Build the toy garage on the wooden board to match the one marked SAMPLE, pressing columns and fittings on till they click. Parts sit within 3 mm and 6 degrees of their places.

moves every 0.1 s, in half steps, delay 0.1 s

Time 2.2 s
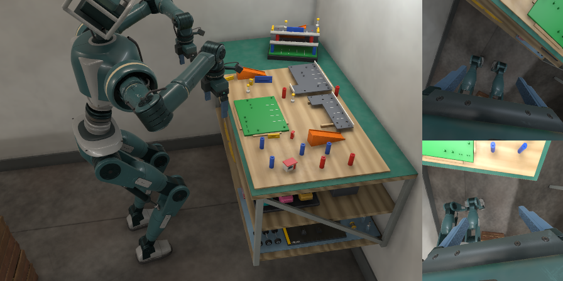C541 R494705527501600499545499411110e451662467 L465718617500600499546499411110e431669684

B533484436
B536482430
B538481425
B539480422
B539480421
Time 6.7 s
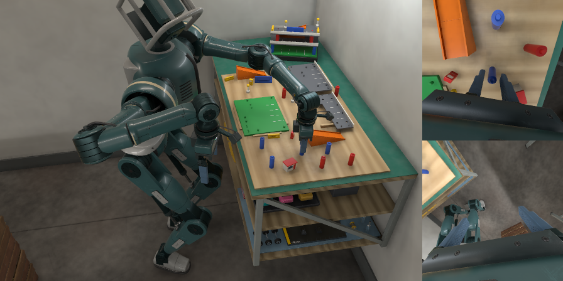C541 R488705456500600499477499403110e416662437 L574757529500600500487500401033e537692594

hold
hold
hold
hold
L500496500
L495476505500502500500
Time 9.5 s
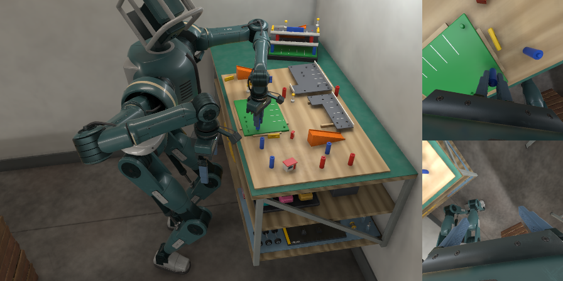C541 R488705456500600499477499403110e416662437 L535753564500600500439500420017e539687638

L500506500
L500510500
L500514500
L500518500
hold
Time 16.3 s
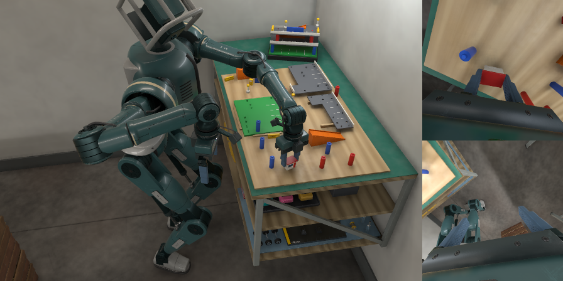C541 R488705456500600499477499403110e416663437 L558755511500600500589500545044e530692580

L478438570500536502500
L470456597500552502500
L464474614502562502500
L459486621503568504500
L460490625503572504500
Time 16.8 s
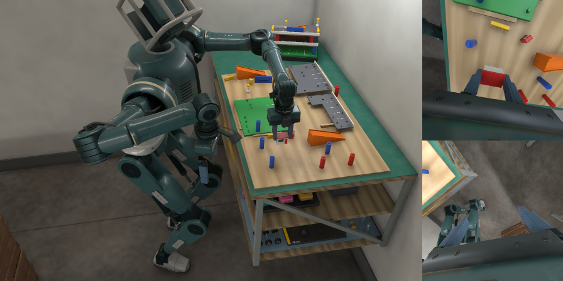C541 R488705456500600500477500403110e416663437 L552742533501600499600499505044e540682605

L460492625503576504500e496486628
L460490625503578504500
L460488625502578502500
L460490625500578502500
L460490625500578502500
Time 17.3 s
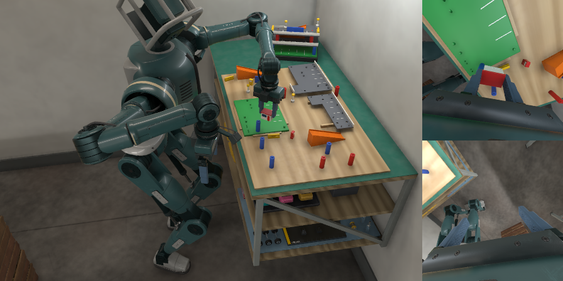C541 R488705456500600500477500403110e416662437 L542739567501600499580499440044e538680639

L460490625502574502500
L461492623502570502500
L461500621500566502500
L468528602500554502500
L476562574502540502500
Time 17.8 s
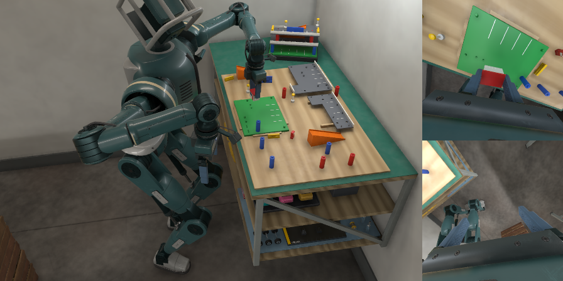C541 R488705456500600500477500403110e416662437 L533738599501600499528498404044e521682671

L486576540502524502500
L494568515e491518507
L498544502
L500520500
L500508500
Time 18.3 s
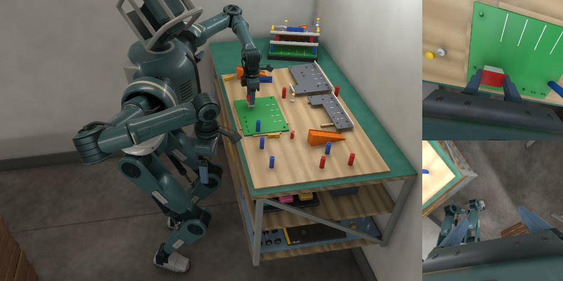C541 R488705456500600499477499403110e416662437 L531754606500600500514500401044e513687679

hold
hold
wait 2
L504498499
L506500499
L504506501500498500500
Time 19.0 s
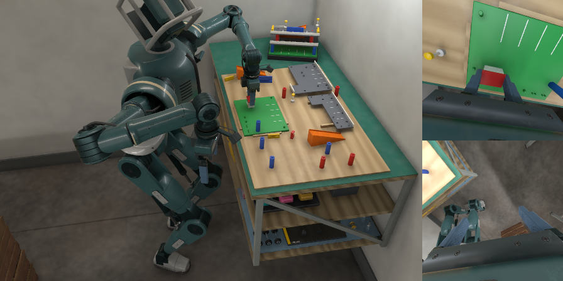C541 R488705456500600499477499403110e416662437 L531754606500600500514500401044e513688679

L502512502
L500514502
L500514500
L500510500
hold
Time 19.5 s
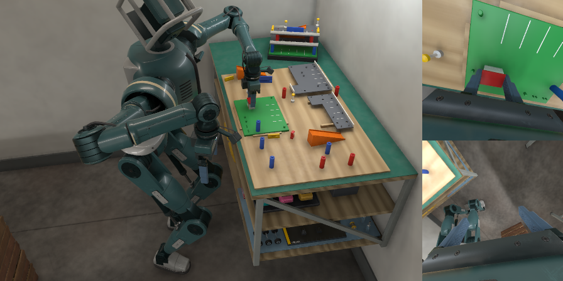C541 R488705456500600499477499403110e416662437 L532756606500600500515500401044e513688679

hold
L500512500
L500516500
L500518502
L500520502
hold
L500516502
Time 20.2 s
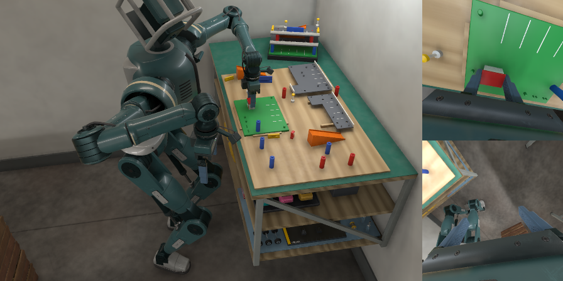C541 R487705456500600499477499403110e416662437 L531757606500600499515499401045e513689679

L500504502
L500492502
L500488500
hold
hold
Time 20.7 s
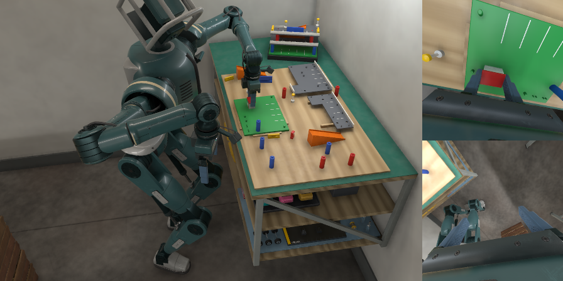C541 R488705456500600499477499403110e416662437 L531755607500600500515500401044e513689679

hold
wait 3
L500504500
L500510500500500500513
L500508500
L500506500500500500500
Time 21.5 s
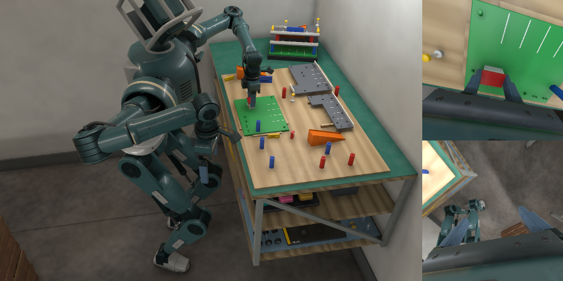C541 R488705456500600499477499403110e416662437 L531756607500600500515500401045e513689679

hold
L500496502
L501470504500496500500
L501444508500486500500
L502448530500458500500
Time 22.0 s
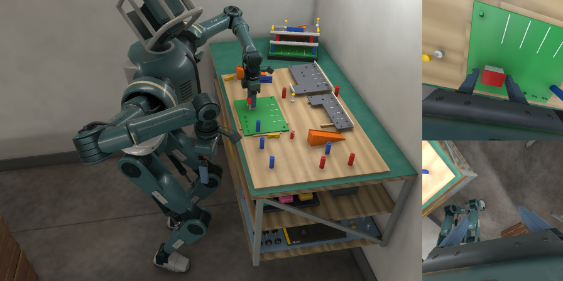C541 R488705456500600499477499403110e416662437 L532754607500600500516500401057e513688679

L503466552500430500500
L503484564500416500500
L503494562500414500464
L502500558500414502500
L502500556502414502500
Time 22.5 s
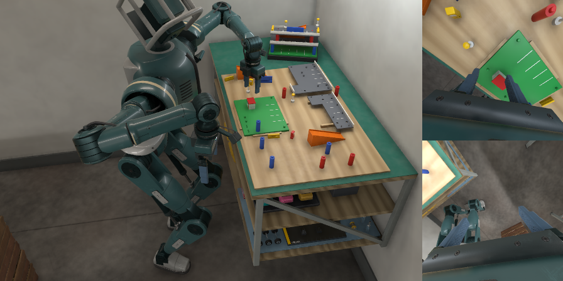C541 R488705456500600499477499403110e416662437 L533746620500600499569499428056e500686688

L502502556502414500500
L502502556502414500500
L502502554500414500500
L502500556500414500500
L502502558500416500500
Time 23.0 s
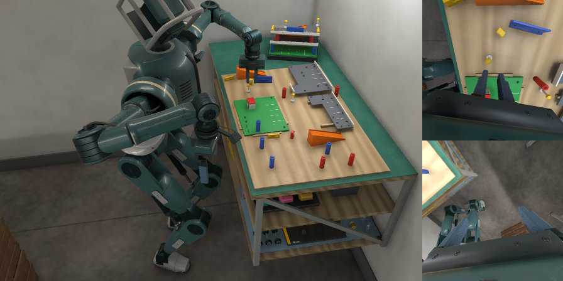C541 R488705456500600499477499403110e416662437 L533746634500600500600500499021e487687693

L502504558502414500500e457504510
Re500502500 L505506562502414500500e459508508
L505510564502418500500e460508506
L501524550500440500500
L498536531500464500500
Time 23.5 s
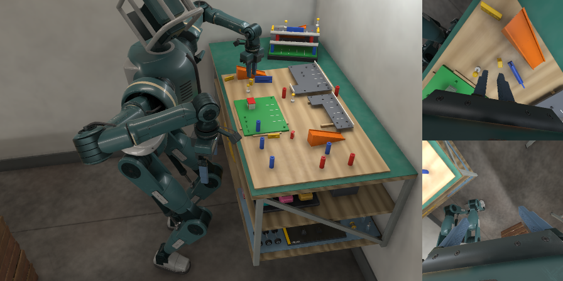C541 R488705456500600499477499403110e416662437 L535747651500600500571500570021e475688696

L500528514500482500500
hold
hold
hold
hold
L502520500502486500500
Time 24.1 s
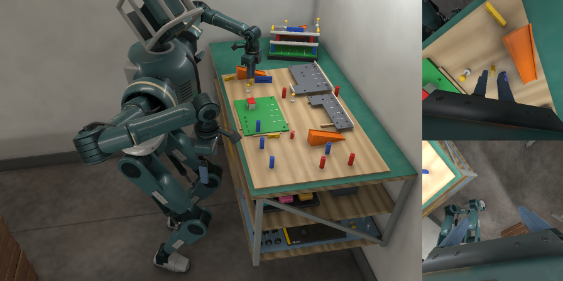C541 R488705456500600499477499403110e416663437 L535753655500600499558501582021e473688696

L502540500502472500500
L502544500502478500500
L500532500500490500500
L500518500
L500506500500500498478
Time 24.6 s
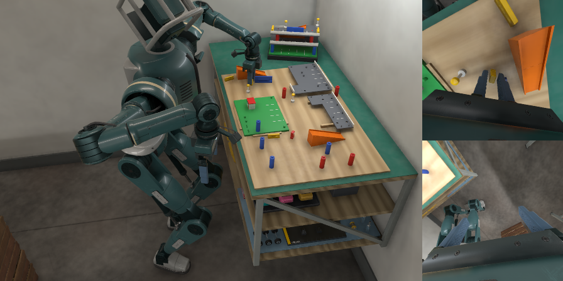C541 R488705456500600499477499403110e416663437 L535761655500600501545500589021e475688696

hold
hold
hold
hold
hold
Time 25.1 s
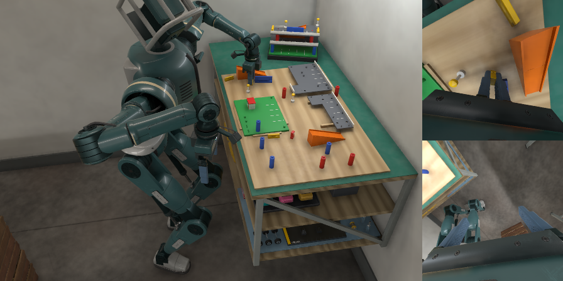C541 R488705456500600499477499403110e416663437 L535761655501600500545499589011e475688696

L500494500
L500468500
L501440492500502500500
L502430455500512502500
L504440417500522502500
L506464388500532502500
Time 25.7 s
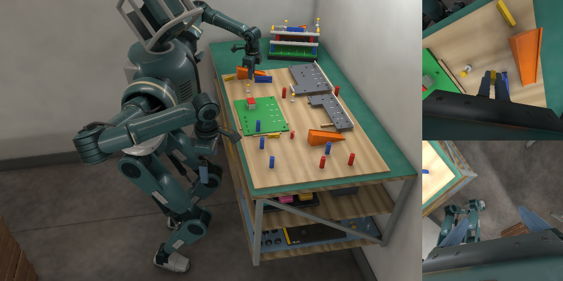C541 R488705456500600499477499403110e416663437 L535751651501600500548499587010e475687696

L504488376500536500500
Re502500500 L499500371498540500500e613490459
L499500371498540500500
L496498371498542500500
L489502370498542500500
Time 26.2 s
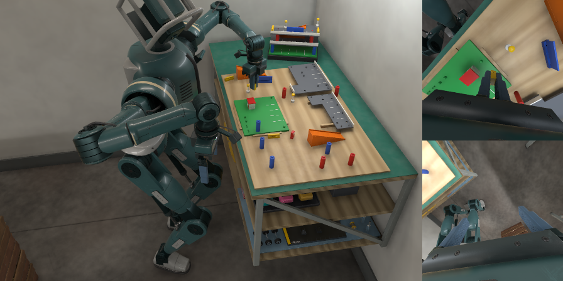C541 R488705456500600499477499403110e416662437 L535746619500600501575499567011e503686686

L484502373498542500500e605492404
L480500374500542500500
L478498374500540500500
L478502374498538500500
L479510382498532500500e557502381
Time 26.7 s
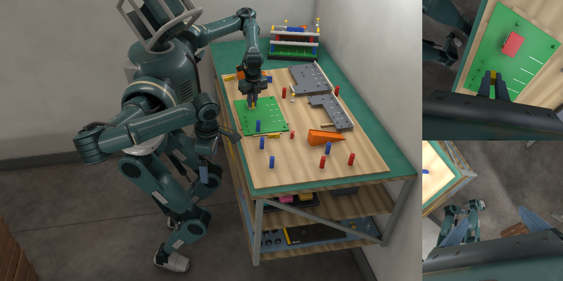C541 R488705456500600499477499403110e416662437 L530747585500600501594500533011e530684659

L481520396498526500500
L489536435498516498500
L496548472498508498500
L499538496
L500518500
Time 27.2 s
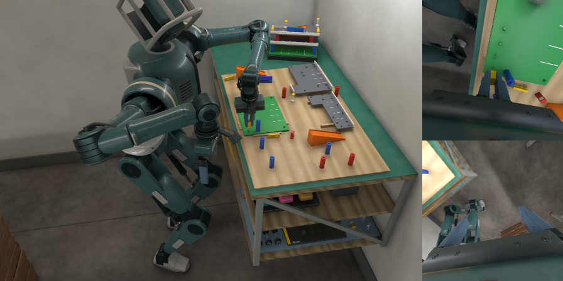C541 R488705456500600499477499403110e416663437 L525754563500600500599500514010e539688636

L500504500500500500500
hold
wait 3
L500502502
L499504504
L499506504
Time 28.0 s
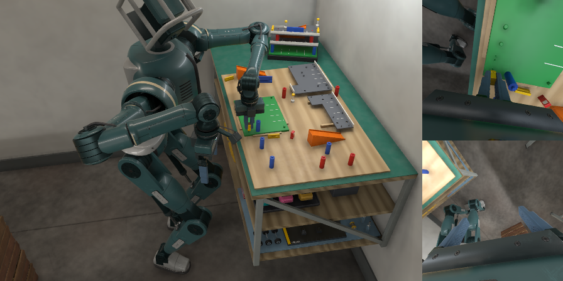C541 R488705456500600499477499403110e416663437 L525756563500600500599500513010e539689636

hold
L498504502
L499506504
L498508502
L500508500
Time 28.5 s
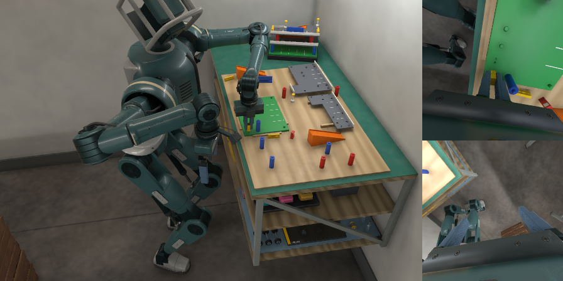C541 R488705456500600499477499403110e416663437 L525757564500600500599500513010e539690637

L500514500
L500518500
hold
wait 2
L500510500
L500500500
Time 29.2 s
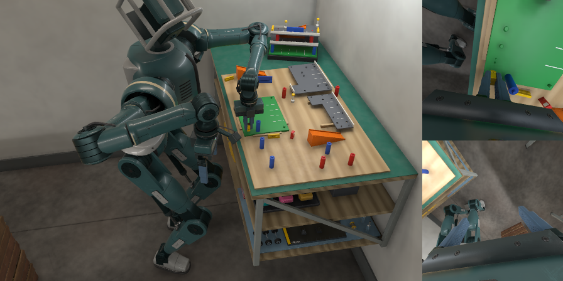C541 R488705456500600499477499403110e416663437 L525757564501600500599499513010e539690637

L500500500500500500500
hold
L500502500
hold
L502504500
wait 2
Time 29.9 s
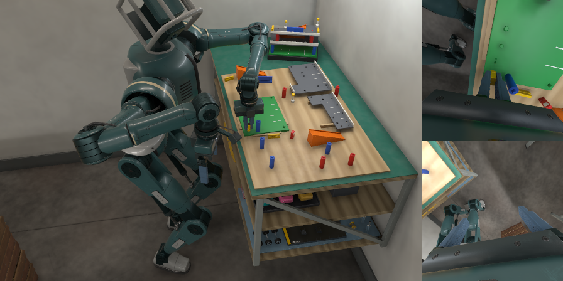C541 R488705456500600499477499403110e416663437 L525757564501600500599499513010e539690637

L500504502
L498504500
hold
L500504498
L502504498
L502504500
hold
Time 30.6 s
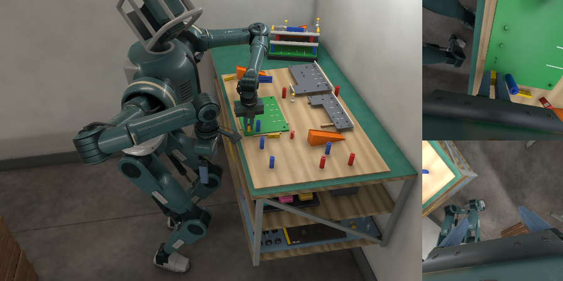C541 R488705456500600499477499403110e416663437 L525758564500600500599500513010e539690637

L500502502
hold
L500506502
L500510502
hold
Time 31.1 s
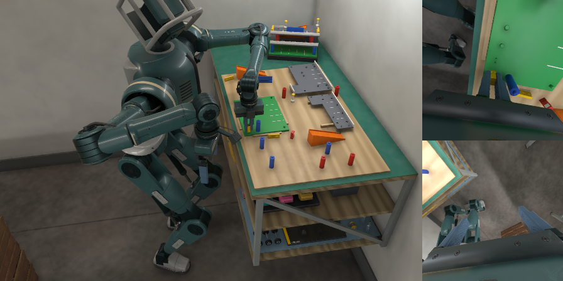C541 R488705456500600499477499403110e416663437 L525759564501600500599499513010e539691637

L500506500
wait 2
L500512502
L500518502
L500520502
L500520502
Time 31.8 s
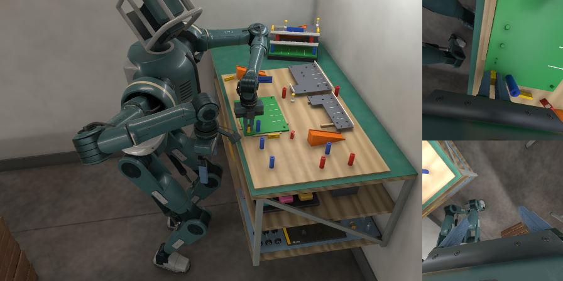C541 R488705456500600499477499403110e416663437 L525759564501600499599499513010e539691637

hold
L500518502
L500506502
L500494502
L500492502
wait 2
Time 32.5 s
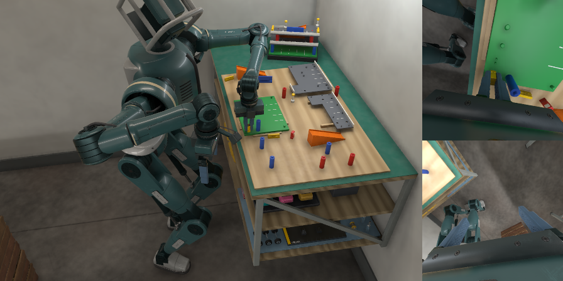C541 R488705456500600499477499403110e416663437 L525758564500600499599500513010e539691637

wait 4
L500502502
L500506502504500499511
L500506502
hold
hold
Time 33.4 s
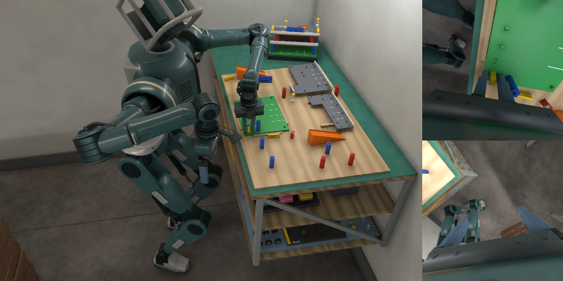C541 R488705456500600499477499403110e416663437 L525759564500600500599500513021e539691637

L500496498
L500474498
L502448498
L506426489e501454496
L514418474
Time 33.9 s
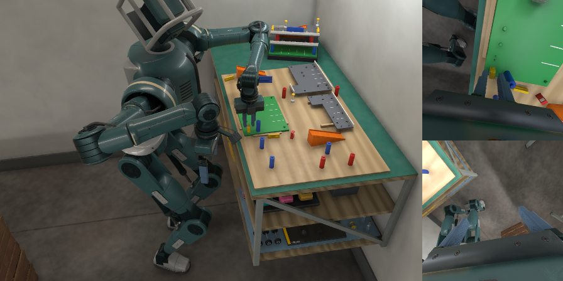C541 R488705456500600499477499403110e416663437 L525751564501600500599499513021e539689637

L530442443
L543474419500500502512
L546500414
L542514425
L529526447
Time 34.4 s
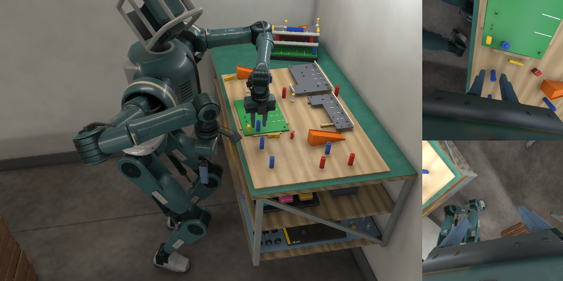C541 R488705456500600499477499403110e416663437 L534742546499600501599501513034e541682623

L516532471
L506524489
hold
hold
L500502500
hold
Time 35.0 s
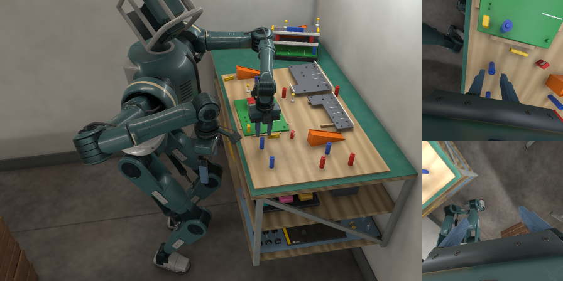C541 R488705456500600499477499403110e416663437 L537747540499600500599501513033e541685615

hold
hold
L498526500
L494552503500500498500
L496558503
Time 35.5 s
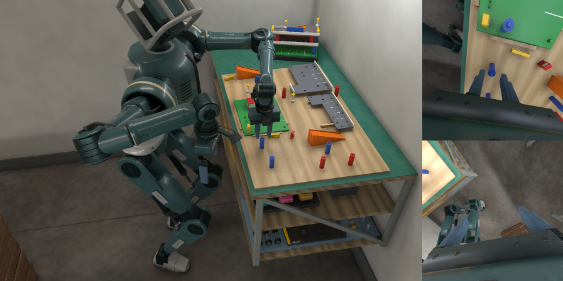C541 R488705456500600499477499403110e416663437 L537751540500600500599500513033e541687615

L498544500500500500466
L498526498
L500508500
hold
hold
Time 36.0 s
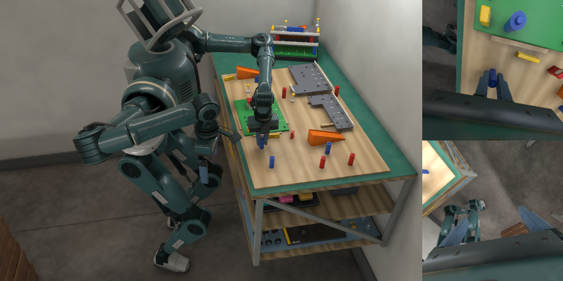C541 R488705456500600499477499403110e416663437 L536758541500600500599500513017e541692615

L500500500
L500496500
L500472500
L500442502
L498416514
L495408533
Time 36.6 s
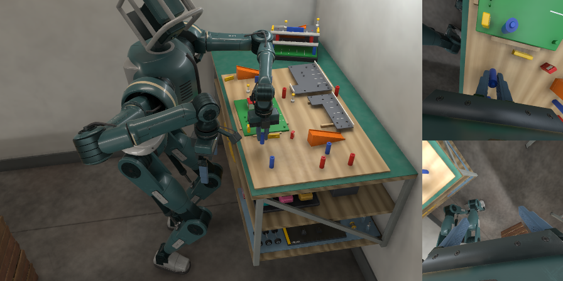C541 R488705456500600499477499403110e416663437 L536750541500600500599500513016e541688615

L492432568
L486468599
L484494615e480490616
L483504620500498502500
L483510620
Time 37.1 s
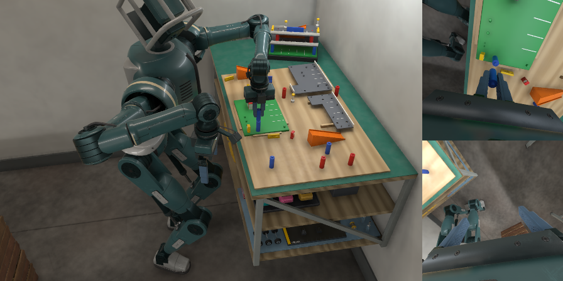C541 R488705456500600499477500403110e416663437 L534738564501600500599499513016e539681636

L483512622500500502500
L483512620
L483512620
L483512620
L483514618
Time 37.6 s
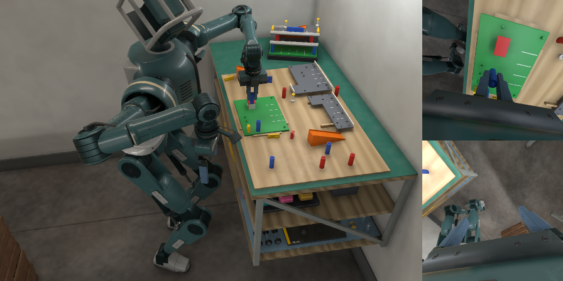C541 R488705456500600500477500403110e416663437 L530741596501600499599500514016e524683668

L483522608
L487530591
L492542556
L496548525
L501536506
